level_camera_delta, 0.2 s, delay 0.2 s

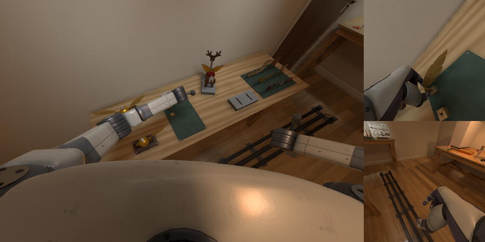R 514 592 196, 23 88 43, 88 1 -48, 22, tips 15 21 124, 15 73 126, 7 43 74, -10 40 66, -22 39 59. L -88 667 479, -22 97 -11, 45 0 -89, 0, tips 15 -35 124, 17 -57 125, 6 -44 65, -10 -41 57, -21 -40 52. Base. Head 3 62. Camera 718, 0 88 47, 100 0 0

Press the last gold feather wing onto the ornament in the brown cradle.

R500500500500500500501t500500500i500500500m500500500l500500499 L488463482500539499499t501490496i501511496m500500498r499499499l500499499 B500500500 E499499
